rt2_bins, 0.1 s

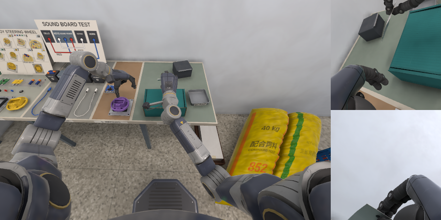R 622 3 199, 85 4 -53, 53 2 85, 0, tips 15 40 124, 23 51 125, 7 51 125, -10 42 56, -22 42 51. L 574 207 162, -4 4 -100, -73 68 5, 84, tips 15 3 125, 24 -96 126, 6 -96 125, -10 -40 66, -21 -39 60. Base. Head 0 54. Camera 111 1 631, 58 0 -81, 0 -100 0

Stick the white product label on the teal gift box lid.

0 127 128 128 128 128 128 255 128 128 128 128 128 128 128 128 128 128 128 128 128 128 128 127 128 128 128 128 128 33 128 128 128 128 128 128 128 128 128 128 128 128 128 128 128 112 128 128 128 128
